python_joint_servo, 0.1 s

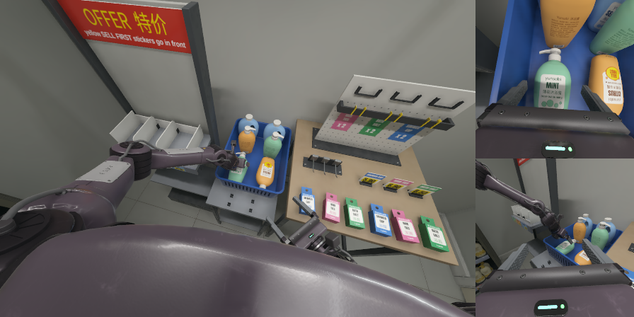R joints -27 74 -56 130 35 15 -154, 294 -109 332, 70 69 -17, 70 -71 0, 110. L joints 53 26 -96 68 -22 -30 -72, 584 100 109, 50 -12 -86, -9 -99 9, 110. Torso joints 771. Base. Camera 123 12 869, 54 10 -84, 19 -98 0
right.servo_j([-0.465, 1.296, -0.969, 2.278, 0.619, 0.268, -2.690])
right.gripper.move(0.110)
left.servo_j([0.933, 0.460, -1.680, 1.184, -0.389, -0.525, -1.254])
left.gripper.move(0.110)
torso.move(0.771)
base.move(0.000, 0.000, 0.000)

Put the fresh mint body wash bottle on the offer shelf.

left.servo_j([0.928, 0.445, -1.683, 1.154, -0.379, -0.512, -1.261])
